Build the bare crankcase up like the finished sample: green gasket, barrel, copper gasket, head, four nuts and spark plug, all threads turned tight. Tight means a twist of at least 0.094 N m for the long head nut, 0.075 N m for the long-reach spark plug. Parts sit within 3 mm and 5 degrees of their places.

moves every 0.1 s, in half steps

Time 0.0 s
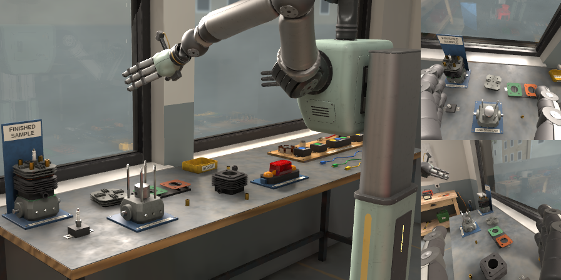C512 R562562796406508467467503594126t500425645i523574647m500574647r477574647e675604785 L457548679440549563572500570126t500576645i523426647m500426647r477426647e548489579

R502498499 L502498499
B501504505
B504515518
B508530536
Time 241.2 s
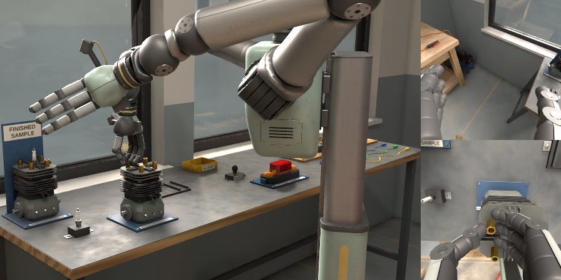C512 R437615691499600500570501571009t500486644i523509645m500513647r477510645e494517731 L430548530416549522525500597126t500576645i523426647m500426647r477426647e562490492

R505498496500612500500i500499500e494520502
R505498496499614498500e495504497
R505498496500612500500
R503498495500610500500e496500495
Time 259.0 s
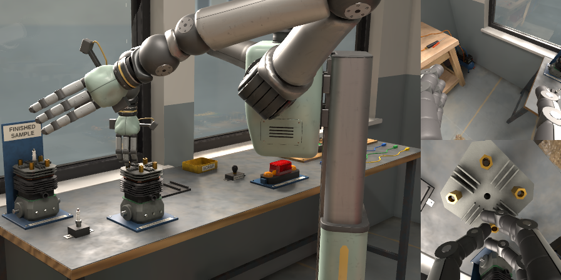C512 R437616692500600499495499400007t500492644i523495641m500517648r477496641e494518732 L430548530416549522525500597126t500576645i523426647m500426647r477426647e562490491

R506500498500538500500e496500495
R506502498500540500500
R502500499500496500500
Rm500472488
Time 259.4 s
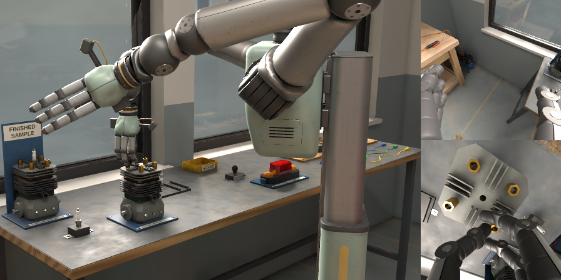C512 R437616693500600499485499401008t500492644i523494641m500517648r477495641e495518733 L430547530416549522525500597126t500576645i523426647m500426647r477426647e562490491

hold
hold
hold
R502500496501512502500
R502500496501524502500
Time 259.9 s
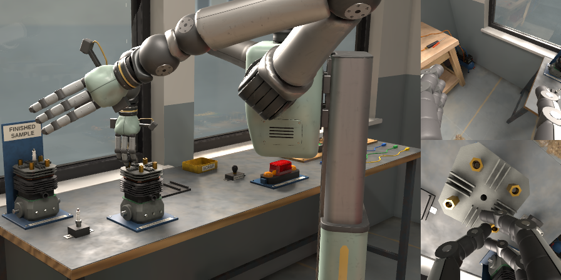C512 R437616693499600499482499402008t500492644i523494641m500517648r477495641e495518733 L430547530416549522525500597126t500576645i523426647m500426647r477426647e562490491

R502502496500526500500
R502502496500526500500
hold
R500502497502506499500t500517491m500471486
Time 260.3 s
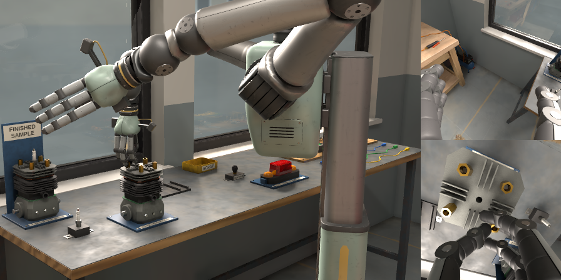C512 R437616692499600499467499406008t500492644i523494641m500518649r477495641e495519733 L430547530416549522525500597126t500576645i523426647m500426647r477426647e562490491

hold
hold
R502502496500514500500
R503502498500528500500
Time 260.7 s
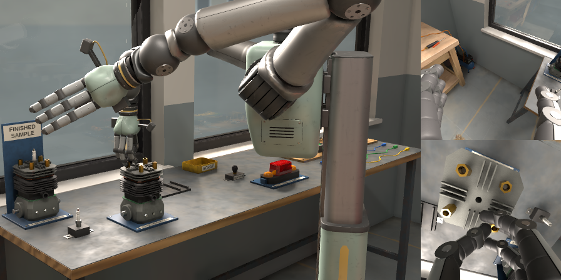C512 R437616692500600499463499407008t500492644i523494641m500518648r477495641e495519733 L430547530416549522525500597126t500576645i523426647m500426647r477426647e562490491

R503502498500532500500e498500497
R505502496500530500500e497490493
R506502495500520500500t500517492m500470487
hold
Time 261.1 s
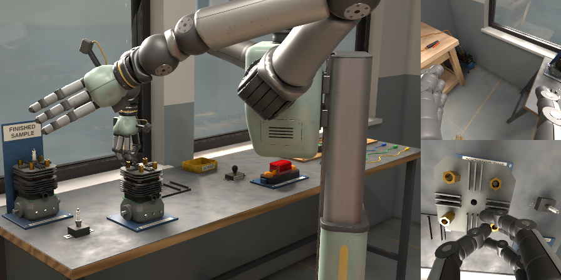C512 R437616693499600499445499417007t500492644i523494641m500517648r477495641e495518733 L430548530416549522525500597126t500576645i523426647m500426647r477426647e562490492

hold
hold
R506502495500514500500
R508502494500528500500
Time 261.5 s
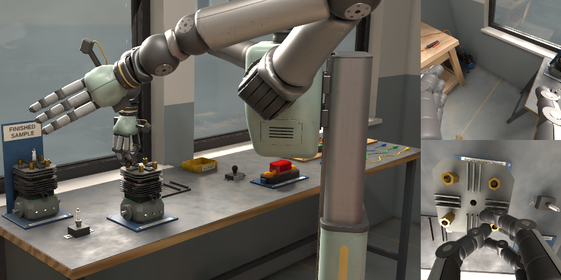C512 R437616693499600499441499419007t500492644i523494641m500517648r477495641e495518733 L430547530416549522525500597126t500576645i523426647m500426647r477426647e562490492

R508502494500534497500
R506502495500534497500i500499499m500469485r500499499
R506502495500534500500
R506502495500534500500e496506498
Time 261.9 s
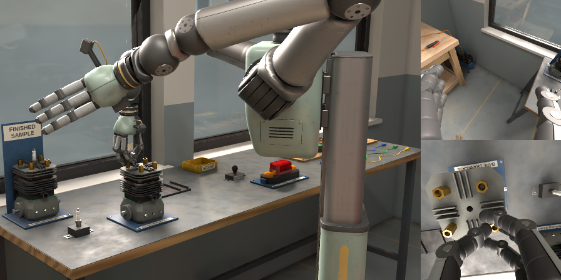C512 R438616692499600499423499437007t500492644i523494641m500517648r477495641e495519734 L430548530416549522525500597126t500576645i523426647m500426647r477426647e562490492

R506502495500536500500e495504497
R505502496500534500500e495498494
R505502496500526500500
R503500498500494500500
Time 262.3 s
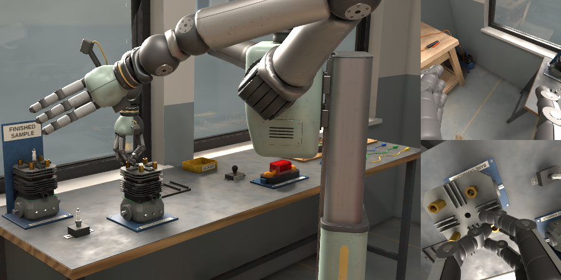C512 R438616692499600499410499456007t500492644i523494640m500517648r477494640e495518733 L430548530416549522525500597126t500576645i523426647m500426647r477426647e562490492

hold
hold
R503500498
hold
R503500498500504500500
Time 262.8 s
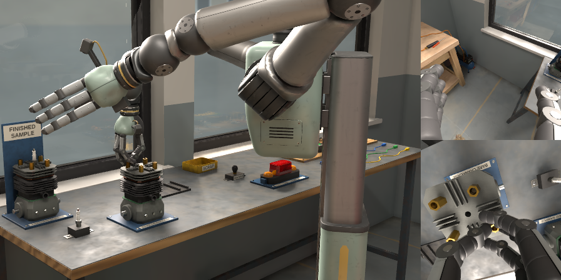C512 R438616692499600499413498450007t500492644i523494640m500517648r477494640e495518733 L430548530416549522525500597126t500576645i523426647m500426647r477426647e562490492

R503500498500516500500t500516492m500468484
R505500496502526499500
R505500496502520499500
hold
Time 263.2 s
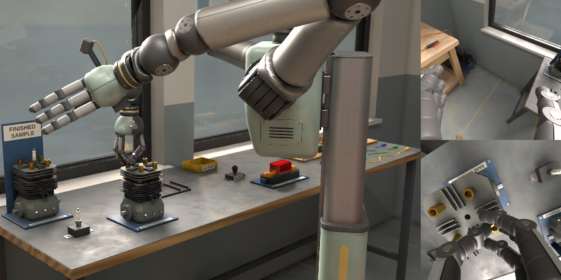C512 R438616692499600499408499462007t500492644i523494640m500517648r477494640e495519734 L430547530416549522525500597126t500576645i523426647m500426647r477426647e562490492

hold
R505500496500516500500e495502497
R505500496500528500500t500515493
R505502496500520500500
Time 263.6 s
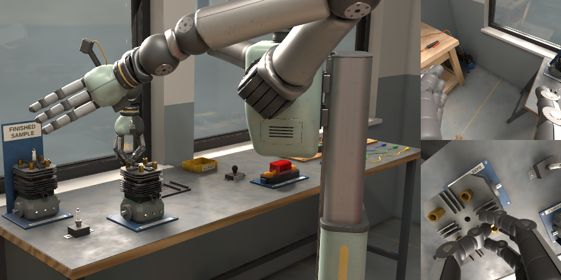C512 R438616692499600499404498471007t500492644i523494640m500517648r477494640e495519734 L430547530416549522525500597126t500576645i523426647m500426647r477426647e562489491

hold
hold
R503500498t500512495m500481492
R500500497t500504498m500491497
R499500496t500499500m500500501
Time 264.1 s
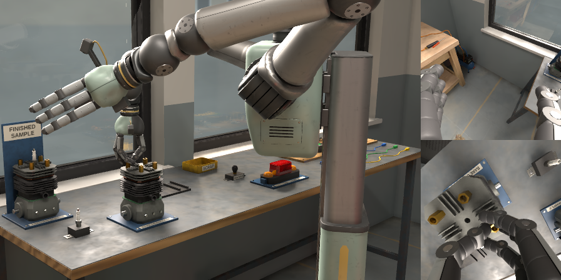C512 R438616692499600499403499474009t500491645i523494640m500517649r477494640e495519734 L430547530416549522525500597126t500576645i523426647m500426647r477426647e562490491

R498500497i500501500m500501500r500501500
R496500495i500502500r500502500
R496498495t500500499m500501499
R495498494t500498499i500504500m500503499r500504500
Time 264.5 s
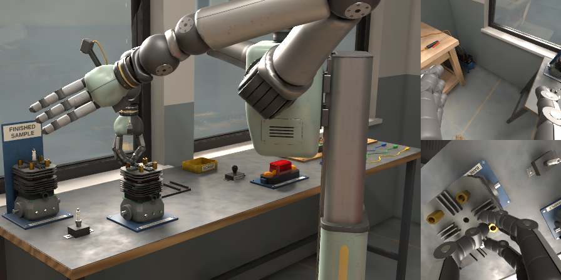C512 R438615692499600499403499474013t500488645i523495640m500519648r477496640e495519733 L430547530416549522525500597126t500576645i523426647m500426647r477426647e562490491

R495498494t500494499i500512503m500505499r500512503
Rt500490499i500518505m500506499r500518505
Rt500490499i500518505m500503499r500518505
Ri500514503m500500499r500513503
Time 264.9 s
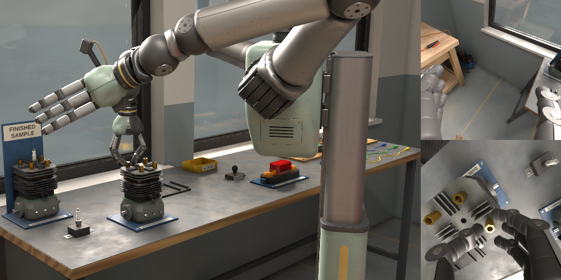C512 R437615691499600499403499474027t500479644i523512645m500524647r477513645e494519733 L430548530416549522525500597126t500576645i523426647m500426647r477426647e562490491

Rt500498501i500508502m500497500r500507502
R503496498m500497500
R503482498t500499501m500499500
R503468498500498500500t500505499i500498500m500497499r500498500e502476493
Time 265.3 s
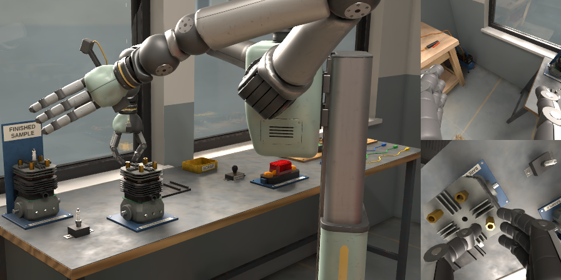C512 R437613691499600499403499474026t500477645i523518646m500521647r477518646e494518733 L430547530416549522525500597126t500576645i523426647m500426647r477426647e562490491

R507468502500484500500t500502500i500501501r500501501e505464491
R512476506503468500500t500503499i500499500r500499500e509470495
R519482511503452500500t500501500i500502500m500499500r500502500
R521484517502440499500i500501500r500501500
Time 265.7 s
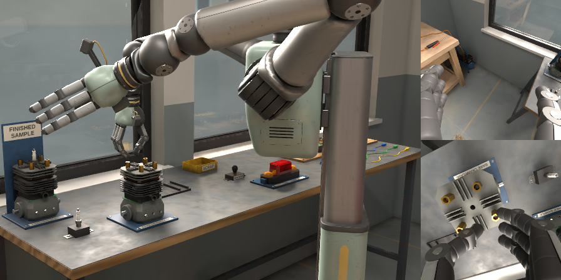C512 R439608693499600500414499449021t500480644i523518646m500519646r477518647e497511733 L430547530416549522525500597126t500576645i523426647m500426647r477426647e562490491

R522488518502432499500
R524492517502430499500e516488510
R525496516502426499500
R524496517502428499500
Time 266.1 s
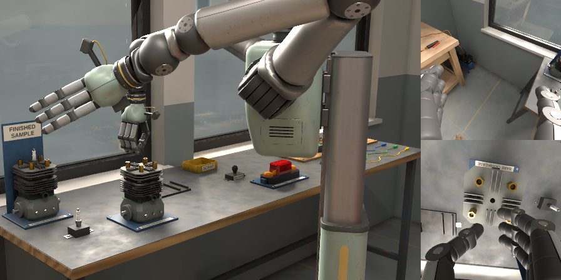C512 R444606698500600500452500412021t500480645i523518647m500519646r477518647e502508735 L430547530416549522525500597126t500576645i523426647m500426647r477426647e562490491

R525500518502428499500
R525504518502430499500
R521510517500440500500
R518512513500450500500
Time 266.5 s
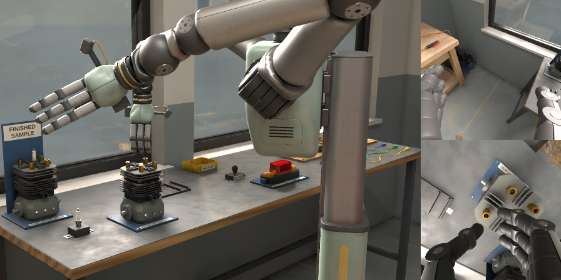C512 R448608702500600500498500400021t500480645i523518647m500519646r477518647e506508739 L430547530416549522525500597126t500576645i523426647m500426647r477426647e562490491

R515518509502468499500
R510520503502484499500
hold
R503504498
